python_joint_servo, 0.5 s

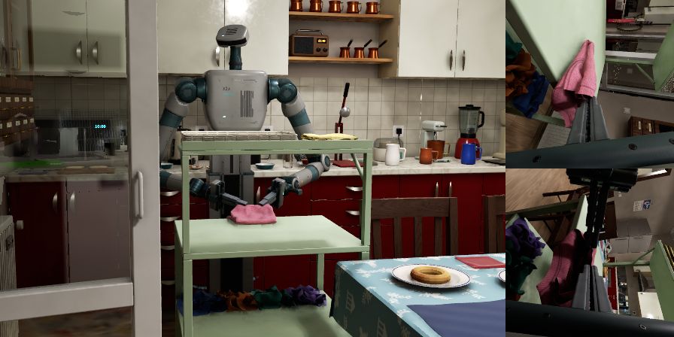R joints -15 27 -33 114 -115 14 -128, 422 -24 854, 63 74 -22, 33 0 94, 3. L joints -16 32 -37 116 13 -8 105, 421 52 851, 70 -67 -24, 33 0 94, 3. Torso joints 835. Base. Camera 2793 -467 1301, -97 20 -12, 20 98 1
right.servo_j([-0.268, 0.473, -0.570, 1.988, -2.015, 0.241, -2.240])
right.gripper.move(0.003)
left.servo_j([-0.273, 0.555, -0.642, 2.023, 0.218, -0.135, 1.835])
left.gripper.move(0.003)
torso.move(0.835)
base.move(0.000, 0.000, 0.000)

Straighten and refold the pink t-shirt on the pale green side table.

right.servo_j([-0.234, 0.285, -0.313, 2.144, -2.292, 0.814, -1.795])
right.gripper.move(0.000)
left.servo_j([-0.088, 0.624, -0.668, 2.192, 0.385, -0.552, 2.044])
left.gripper.move(0.000)
